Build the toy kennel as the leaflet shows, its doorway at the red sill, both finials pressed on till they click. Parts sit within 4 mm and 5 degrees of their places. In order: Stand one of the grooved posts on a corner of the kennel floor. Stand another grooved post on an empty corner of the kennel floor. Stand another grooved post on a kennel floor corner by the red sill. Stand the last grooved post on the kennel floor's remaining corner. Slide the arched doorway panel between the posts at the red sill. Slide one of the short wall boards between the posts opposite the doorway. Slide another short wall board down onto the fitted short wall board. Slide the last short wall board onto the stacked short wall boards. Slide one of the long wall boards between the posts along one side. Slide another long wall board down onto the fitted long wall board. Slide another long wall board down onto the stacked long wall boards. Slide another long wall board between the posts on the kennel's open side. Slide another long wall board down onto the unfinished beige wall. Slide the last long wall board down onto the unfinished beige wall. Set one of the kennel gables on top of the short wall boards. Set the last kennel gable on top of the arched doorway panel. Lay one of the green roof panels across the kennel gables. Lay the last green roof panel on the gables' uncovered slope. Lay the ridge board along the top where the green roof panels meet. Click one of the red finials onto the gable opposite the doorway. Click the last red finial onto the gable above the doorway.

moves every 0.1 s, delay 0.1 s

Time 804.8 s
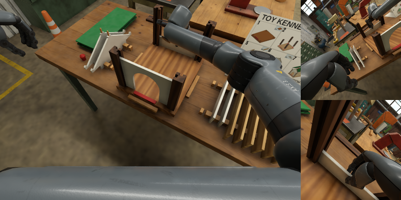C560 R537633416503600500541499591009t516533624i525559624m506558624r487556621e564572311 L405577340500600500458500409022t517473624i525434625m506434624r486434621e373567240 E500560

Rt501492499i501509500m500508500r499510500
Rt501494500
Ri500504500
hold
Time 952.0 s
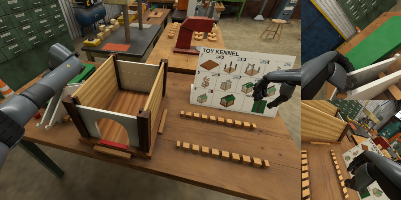C543 R594583338500600500457500590023t516527624i525567625m506566624r486566621e620522230 L387614397500600500597500475020t517471624i525435625m506435624r486435621e408573299 E500543

hold
hold
hold
L499500499
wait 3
Lt500495500i500505500m500505500r500505500
hold
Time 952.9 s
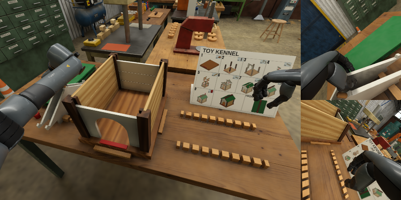C543 R594583338500600500457500590023t516527624i525567625m506566624r486566621e620522230 L387614397500600500597500475018t517471624i525436625m506436624r486436621e407573298 E500543

Lt500495500i500505500m500505500r500505500
Lt500496500i500505500m500505500r500505500
Lt500496500i500505500m500505500r500505500
Lt500501500i499505500m500505500r500505500
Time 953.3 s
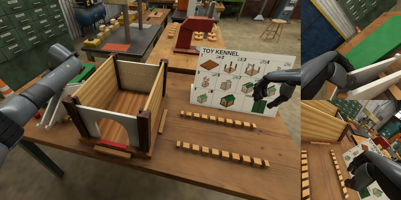C543 R594582338500600500457500590023t516527624i525567625m506566624r486566621e620522230 L387614397500600500597500475007t517466624i524442625m506442625r486442621e407573298 E500543

Lt501492498i500504499m500502499r500505500
Lt503474490i499512495m500505497r500504499
Lt506460479i498519490m500509494r500506497
Lt507457476i498522488m500511494r501508497
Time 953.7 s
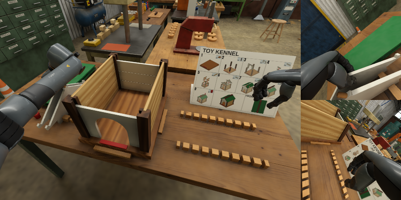C543 R594583338500600500457500590023t516527624i525567625m506566624r486566621e620522230 L387614397500600500597500475004t517464623i524444625m506444624r487444622e407573298 E500543

Li498524488m500512494r501508497
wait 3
L500500500
hold
L500495500
L500487500
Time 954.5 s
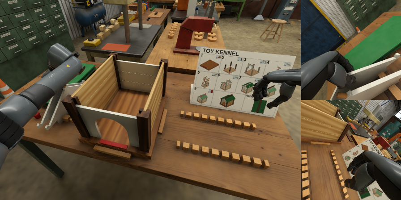C543 R594583338500600500457500590023t516527624i525567625m506566624r486566621e620522230 L387614397500600500597500474003t516464623i524444625m506444624r487444622e407573298 E500543

L500477500
L500468499
L500462499r501509496
L501459500
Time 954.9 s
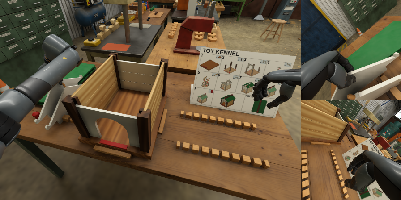C543 R594582338500600500457500590023t516527624i525567625m506566624r486566621e620522230 L387602397500600501597500475003t517464623i524444625m506444624r487445622e407569299 E500543

L501463500e500481504
L500471500
L499482500
L500492500
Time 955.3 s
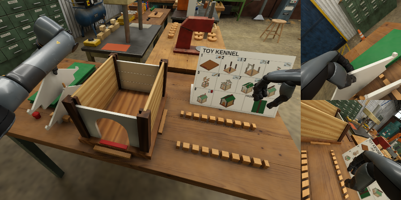C543 R594583338500600500457500590023t516527624i525567625m506566624r486566621e620522230 L387589397500600501597500475003t517464623i524443625m506444624r487445621e407563301 E500543

hold
hold
hold
B503500503
B513500510
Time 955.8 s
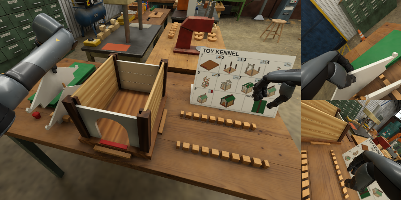C543 R594583338500600500457500590023t516527624i525567625m506566624r486566621e620522230 L387589397500600500597500475003t517464623i524443625m506444624r487445621e407562301 E500543

B526501521
L498502503 B539501532
B550502540
R498501504 B557502543
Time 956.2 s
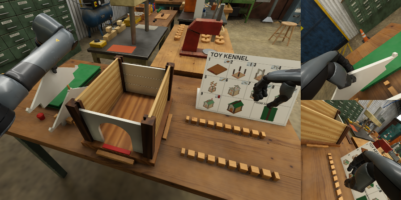C542 R594583339500600501457499590023t516527624i525567625m506566624r486566621e619523235 L386588397500600501597500475003t517464623i524443625m506444624r487445621e405563303 E500543

L499501501 B560503546
B559503544
B554502541
R499499499 B546502533
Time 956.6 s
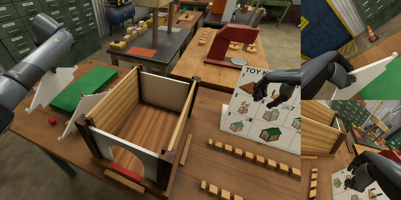C543 R594583338500600500457500590023t516527624i525567625m506566624r486566621e620522233 L386589396500600500597500475003t517464623i524443625m506444624r487445621e405562302 E500543

B536501526
B523501517
R502498495 L502496497 B510500506
hold
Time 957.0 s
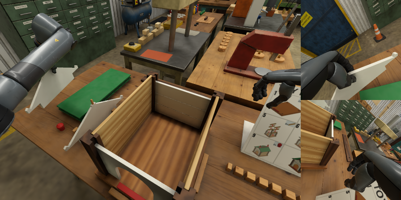C543 R594583338501600500457501590023t516527624i525567625m506566624r486566621e620522229 L386590396500600500597500475003t517464623i524443625m506444624r487445621e407562299 E500543

L502496496
hold
hold
hold
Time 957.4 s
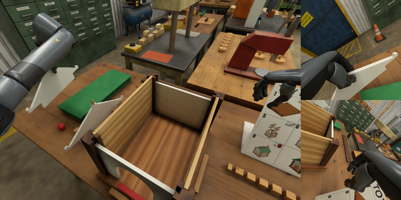C543 R594582339500600500457500590023t516527624i525567625m506566624r486566621e620522230 L387589397500600501597500475003t517464623i524443625m506444624r487445621e407562301 E500543

hold
hold
hold
hold
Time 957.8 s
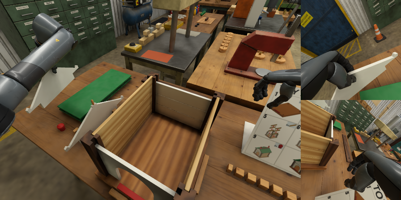C543 R594583338500600500457500590023t516527624i525567625m506566624r486566621e620522230 L387589397500600501597500475003t517464623i524443625m506444624r487445621e407562301 E500543

L507489504500504500500
L516478507501508501500
L524466510502512502500
L529459512503514502500
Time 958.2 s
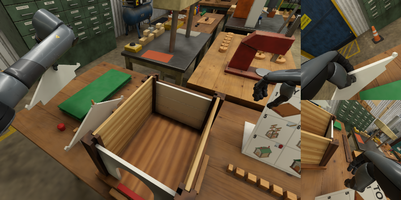C543 R595583338500600500457500590023t516527624i525567625m506566624r486566621e620522229 L391583399499600501594501467003t517464623i524443625m506444624r487446621e408560302 E500543

L531455514503516501500
L531456514503516501500
L531456514503516502500
L534457513503516502500
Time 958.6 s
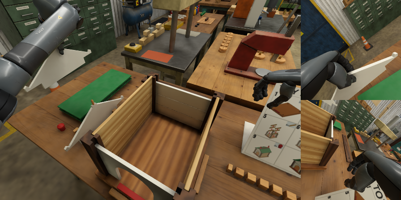C543 R594583338500600500457500590023t516527624i525567625m506566624r486566621e620522230 L404564405498600506584505446003t517464623i524443625m506444624r487446621e413552305 E500543

L538460509503517502500e512481505
L543465505503518502500e507484502
L546472499503518502500t506460477i498525487m500511495
L550480494503519501500
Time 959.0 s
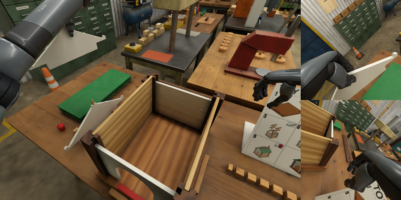C543 R594582338500600500457500590023t516527624i525567625m506566624r486566621e620522230 L421548409496599511567511427003t517464623i524443625m506444624r487446621e417545307 E500543

L552489489503518501500
L552494486503517502500
L553498484502516502500
L553499483502516501500
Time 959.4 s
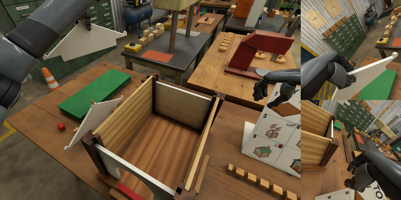C543 R595582338500600500457500590023t516527624i525567625m506566624r486566621e620522229 L444544404497599517545516412003t517464623i524443625m506444624r487446621e417549307 E500543

L553500483502516501500e502507502
L553500484502516501500e506504503
L553500483502516501500e508503504
L553499483503516502500
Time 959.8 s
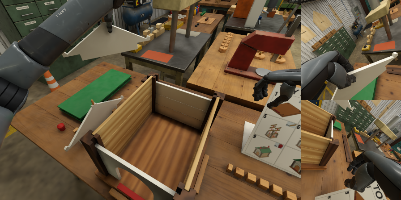C543 R595582338500600500457500590023t516527624i525567625m506566624r486566621e620522230 L467544397500598520523520405003t517464623i524443625m506444624r487446621e420551308 E500543

L553499482503516502500
L552499480502516501500
L550499477502517501500
L548499473503517502500
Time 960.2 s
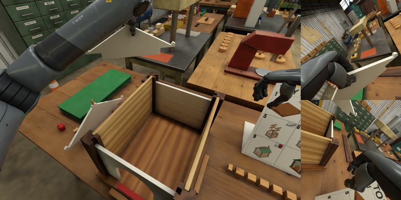C543 R594583338500600500457500590023t516527624i525567625m506566624r486566621e620522230 L490544389502597524499524403003t517464623i524443625m506444624r487446621e425553310 E500543

L545500469503517502500e509502503
L543500466502517501500e507501502
L541500463502516501500
L539499461503516501500
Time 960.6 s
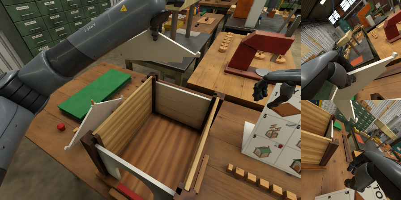C543 R594583338500600500457500590023t516527624i525567625m506566624r486566621e620522230 L509544375506596527474528407003t517464623i524443625m506444624r487446621e429554311 E500543

L538500460503516502500
L536501460502516502500
L532504464501514501500t506460478r501509496
L525510471501511501500
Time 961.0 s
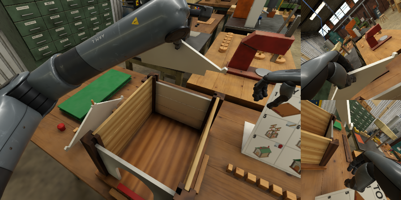C543 R594583338500600500457500590023t516527624i525567625m506566624r486566621e620522230 L526545358510595529453530417003t517464623i524443625m506444624r487446621e433556312 E500543

L514516484501506501500
L506518494501503500500
L501512499
hold
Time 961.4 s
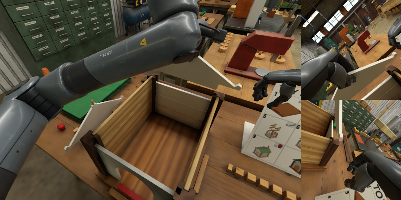C543 R594583338500600500457500590023t516527624i525567625m506566624r486566621e620522230 L531551352512595529445531422003t517464623i524443625m506444624r487446621e434560311 E500543

hold
hold
hold
hold
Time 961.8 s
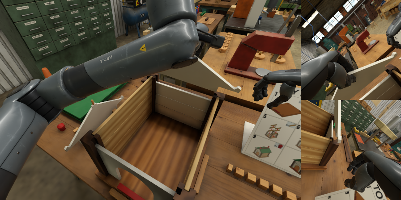C543 R594583338500600500457500590023t516527624i525567625m506566624r486566621e620522230 L531552352512595529446531422003t517464623i524443625m506444624r487446621e433560311 E500543

hold
L500499500
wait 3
L499501499
L499502499501501499500
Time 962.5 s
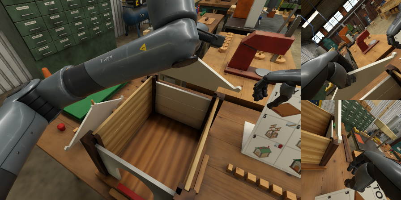C543 R594583338500600500457500590023t516527624i525567625m506566624r486566621e620522230 L531552352512595529446531422003t517464623i524443625m506444624r487446621e433560311 E500543

L499502499
L499502499501501499500
L499503499501502499500
L499503499
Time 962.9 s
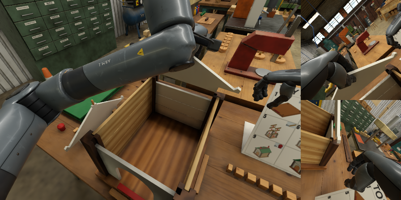C543 R594583338500600500457500590023t516527624i525567625m506566624r486566621e620522230 L531553352514594530445533424003t517464623i524443625m506444624r487446621e432562311 E500543

L500503499501501500500
L501504499501500501500
L500504499501500501500
L500503498501501500500
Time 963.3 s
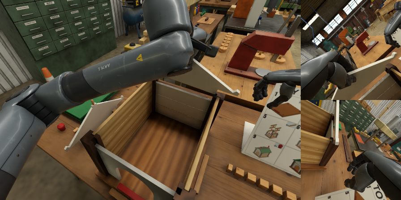C543 R594583338500600500457500590023t516527624i525567625m506566624r486566621e620522230 L531555352514594531444534424003t517464623i524443625m506444624r487446621e431563310 E500543

L499502498500502499500
L499502498499502499500
L500502499499501498500
L500502500499501497500
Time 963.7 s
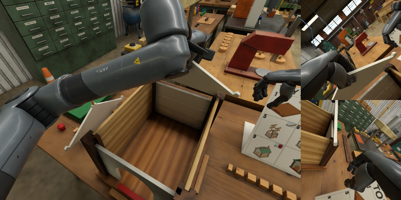C543 R594583338500600500457500590023t516527624i525567625m506566624r486566621e620522230 L531556351516594530443534425003t517464623i524443625m506444624r487446621e430565310 E500543

L499502501498500498500
L498502500498499498500
L498501499
L498500499500498499500
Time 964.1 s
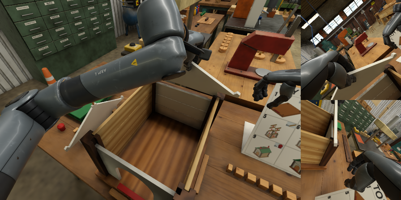C543 R594583338500600500457500590023t516527624i525567625m506566624r486566621e620522230 L531557351519594528444534425003t517464623i524443625m506444624r487446621e429566309 E500543

L499500500499498500500e500495501
L500500501498498501500
L503498507494499504500
L506499512489500507500
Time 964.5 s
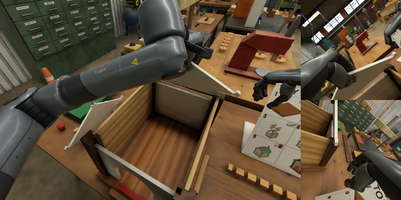C543 R595582338500600500457500590023t516527624i525567625m506566624r486566621e620522230 L531557352516596525445530422003t517464623i524444625m506444624r487446621e431564310 E500543

L509500516486501508500
L509502515486500508500
L505501509492500505500
hold
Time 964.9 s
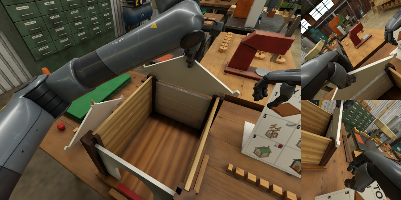C543 R594583338500600500457500590023t516527624i525567625m506566624r486566621e619522229 L534558357506600507443509419003t517464623i524443625m506444624r487446621e440557312 E500543

hold
hold
hold
hold
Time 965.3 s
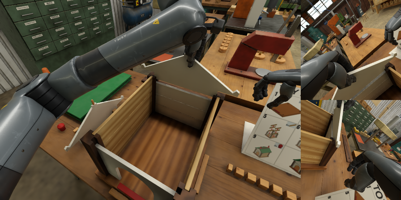C543 R595582338500600500457500590023t516527624i525567625m506566624r486566621e620522230 L534558357506600507443509419003t517464623i524443625m506444624r487446621e440557312 E500543

L501500500
hold
hold
hold
L501502502498500501500
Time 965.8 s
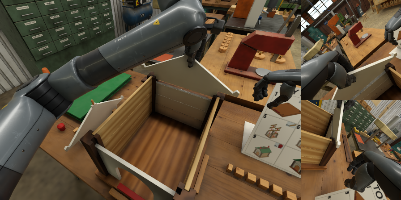C543 R594583338500600500457500590023t516527624i525567625m506566624r486566621e620522230 L534558357506600507443509419003t517464623i524443625m506444624r487446621e440557312 E500543

L502504504496500502500
L503505504496500502500
L502506502497500502500
L500507501
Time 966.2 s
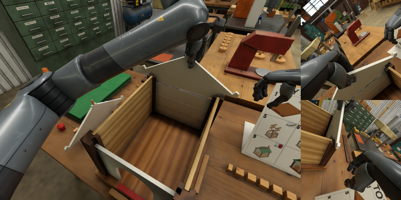C543 R594583338500600500457500590023t516527624i525567625m506566624r486566621e620522229 L535560359503600502442503418003t517464623i524443625m506444624r487446621e442556312 E500543

L500508500
L500505500
hold
hold
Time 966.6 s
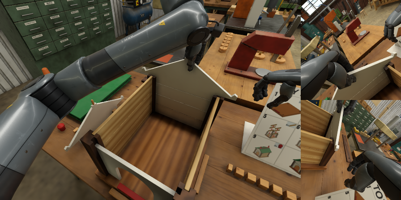C543 R594583338500600500457500590023t516527624i525567625m506566624r486566621e620522230 L535562359503600502442503418003t517464623i524443625m506444624r487446621e442557313 E500543

L500502500t504469486i498520491m500507497r500506497
Lt501489497i499507498m500503499r500502499
Lt500501500i500499500m500499500r500499500
Lt500501500i500499500m500499500r500499500
Lt500501500i500498500m500498500r500498500
